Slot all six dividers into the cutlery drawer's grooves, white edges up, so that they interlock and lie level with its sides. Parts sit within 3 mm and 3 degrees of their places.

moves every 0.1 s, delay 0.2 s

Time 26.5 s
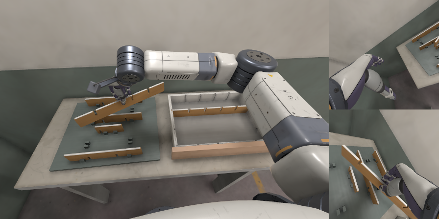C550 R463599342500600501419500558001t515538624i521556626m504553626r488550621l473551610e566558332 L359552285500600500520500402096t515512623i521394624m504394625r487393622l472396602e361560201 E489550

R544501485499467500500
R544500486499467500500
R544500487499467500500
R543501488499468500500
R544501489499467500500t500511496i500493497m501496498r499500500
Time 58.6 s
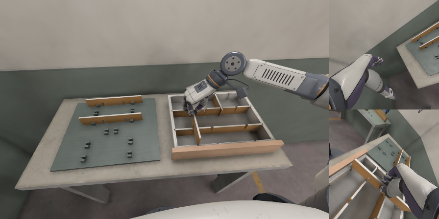C550 R526607338498600501403498476002t515536624i521553626m504551625r487548622l472549609e618559303 L359551285500600500520500402096t515512623i521394624m504394625r487393622l472396602e361559202 E489550

R500506500
R500506499500500501500
R500506499
R500506500
R500506500
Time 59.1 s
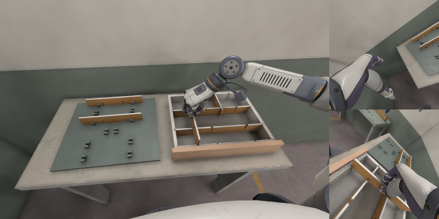C550 R526611338497600501403497476002t515536624i521553626m504551625r487548622l472549609e618561302 L359551285500600500520500402096t515512623i521394624m504394625r487393622l472396602e361559202 E489550

R500506500
R500506499
R500506500
R500505500
R500505500
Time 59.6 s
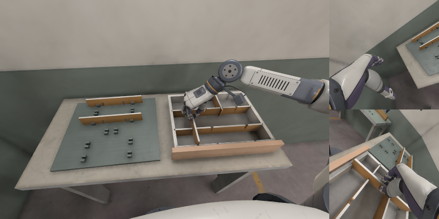C550 R526614338497600501403498476002t515536624i521553626m504551625r487548622l472549609e618562302 L359551285500600500520500402096t515512623i521394624m504394625r487393622l472396602e361559202 E489550

R500506500
R500507499
R500506500
R500506500
R500506500e499498501
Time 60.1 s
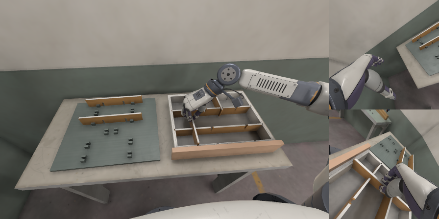C550 R526617338497600501403498476002t515535624i521553626m504551625r487548622l472549609e617563302 L359551285500600500520500402096t515512623i521394624m504394625r487393622l472396602e361559202 E489550

R500506500
R500505500
R500506500
R500504500
hold
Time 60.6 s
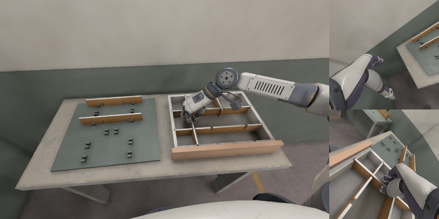C550 R526620338497600501403498476002t515535624i521553626m504551625r487548622l472549609e617563302 L359551285500600500520500402096t515512623i521394624m504394625r487393622l472396602e361559202 E489550

R500500500
hold
hold
hold
hold
hold
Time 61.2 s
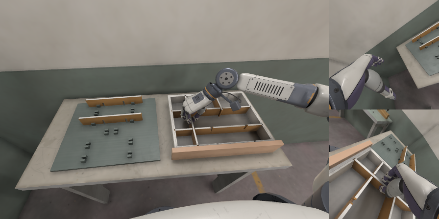C550 R526620338497600501403498476002t515535624i521553626m504551625r487548622l472549609e617563302 L359551285500600500520500402096t515512623i521394624m504394625r487393622l472396602e361559202 E489550

R500501500t500507498i500495498r500499499
R500502500t500502500i500499500m500499500r500499500
R500501500t500498500i500502500m500502500r500502500l500502500
R500499500t500497500i500503500m500504500r500504500l500504500
R500493500t500494500i500508500m500511501r500509500l499507500
R500486500t500485499i500521498m500513499r499524501l500522500
R500474500t500487500i500519499m500514500r500518500l500519500
R497465501t500495500i500511499
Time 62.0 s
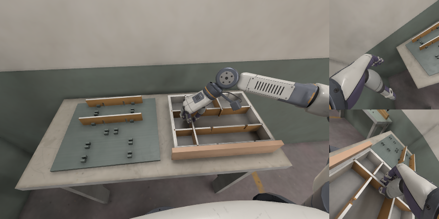C550 R526618338497600501403497476017t515528625i521560627m504561626r487558622l471557609e617563302 L359551285500600500520500402096t515512623i521394624m504394625r487393622l472396602e361559202 E489550

R484460506500502500500i500501500l501505500
R468463511500505499500
R451476517500509499500t500502500e467491534
R441491520499512499500e458493538
R437500522499516500500
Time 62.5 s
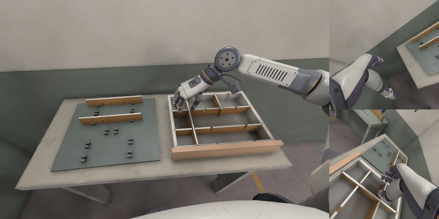C550 R512601343498600501401499485032t515523625i521570625m504570625r487570622l473572610e610558311 L359551285500600500520500402096t515512623i521394624m504394625r487393622l472396602e361559202 E489550

R436501522500519500500
R435500522500523500500
R436500522500526500500
R439501521501529500500e446489522
R441501520501531500500e446488518
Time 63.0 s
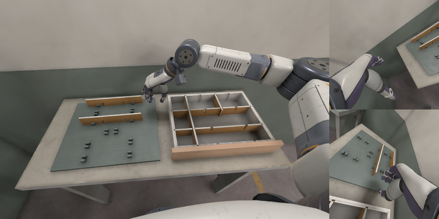C550 R480601354499600499402500522031t515524625i521570625m504570625r487570622l473572610e586556326 L359551285500600500520500402096t515512623i521394624m504394625r487393622l472396602e361559202 E489550

R445501519501531500500e445488514
R449501518501530500500
R452500517501531500500
R455501516501531500500
R457501515501531500500
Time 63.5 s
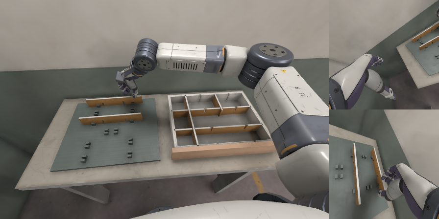C550 R456601362500600500423500564031t515524625i521570625m504570625r487570622l473572610e557551333 L359551285500600500520500402096t515512623i521394624m504394625r487393622l472396602e361559202 E489550

R460502514501531500500
R464504513500529500500e443496490
R469508511500526500500
R477513509501520500500
R485517505501514500500e471515490 Le500500501
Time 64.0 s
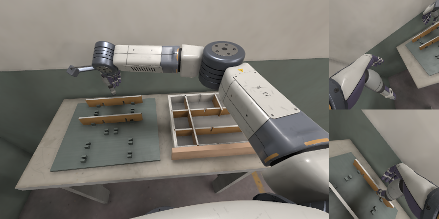C550 R436602368500600499467500594031t515524625i521570625m504570625r487570622l473572610e529549329 L359551285500600500520500402096t515512623i521394624m504394625r487393622l472396602e361559202 E489550

R493516503e484517495
R498510501500502500500e494514497 Le500498498
R500506501
R500502500
hold
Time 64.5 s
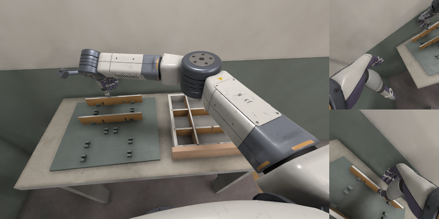C550 R433608370500600500475500597031t515524625i521570625m504570625r487570622l473572610e521556326 L359551285500600500520500402096t515512623i521394624m504394625r487393622l472396602e361559202 E489550

hold
hold
hold
hold
R500506500t500506500i500495500m500495500r500494500l500495500
R500514501500501500500
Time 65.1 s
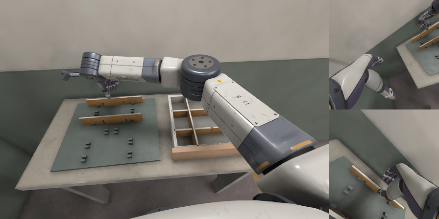C550 R433609370500600500475500597031t515524625i521570625m504570625r487570622l473572610e521556327 L359551285500600500520500402096t515512623i521394624m504394625r487393622l472396602e361559202 E489550

R500521500t500506500i500495500m500495500r500494500
R500523500t500505500i500494500m500495500r500494500l500494500
R500519500t500505500i500495500m500495500r500494500l500494500
R501513500t500505500i500494500m500495500r500494500l500494500
R501506500t500505500i500494500m500495500r500494499l500494500
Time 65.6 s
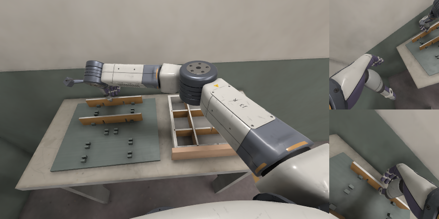C550 R433618370500600500476500597014t515533625i521561626m504561625r487560622l472563610e520561326 L359551285500600500520500402096t515512623i521394624m504394625r487393622l472396602e361559202 E489550

R500503500t500505500i500494500m500495500r500494499l500494500
Rt500505500i500494500m500495500r500494500l500494500
Ri500494500m500495500r500495500l500495499
Rt500501499i500499499m500494500
Rt500506498i500496498m500500499r500497500l500496500
